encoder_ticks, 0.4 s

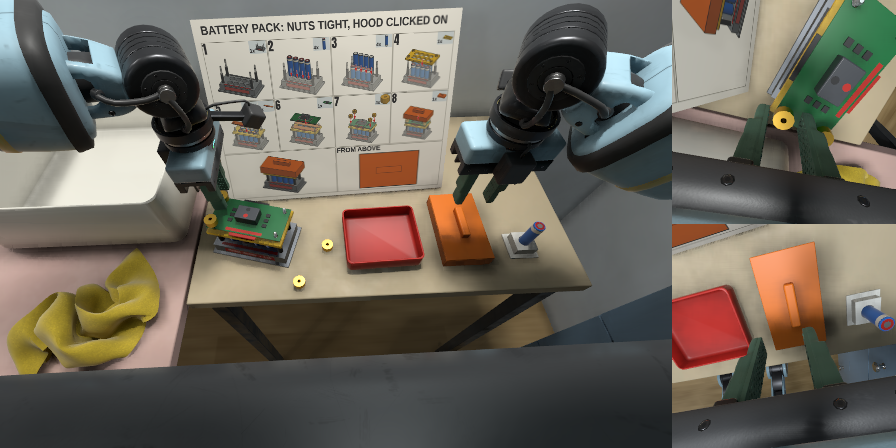R joints 89 45 -56 115 -104 110 61, 461 -227 925, 1 0 -100, 1 -100 0, 36. L joints 124 36 -106 102 -87 77 -24, 505 168 896, 1 0 -100, -100 -3 -1, 29. Torso joints 407. Base. Head -3 58. Camera 183 -4 1298, 53 -3 -84, -5 -100 0
3059,2558,1411,3355,870,3297,2742,36,3460,2463,844,3209,1061,2929,1779,29,407,0,0,2048,2015,2704

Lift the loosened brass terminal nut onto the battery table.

3059,2557,1411,3355,870,3298,2742,36,3451,2465,857,3210,1055,2938,1174,28,407,0,0,2048,2015,2703
